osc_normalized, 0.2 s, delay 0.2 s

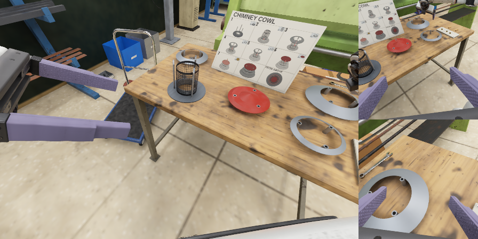R 460 -745 119, 5 -73 -69, -96 15 -23, 128. L 348 79 298, 21 -83 -52, -95 -29 8, 128. Base. Camera 147 -10 474, 64 -8 -76, -13 -99 0

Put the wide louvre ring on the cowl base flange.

[0.003, -0.032, -0.068, 0.000, 0.000, 0.000, -0.37, 0.000, 0.000, 0.000, 0.000, 0.000, 0.000, -1.00, 0.000, 0.000, 0.000]
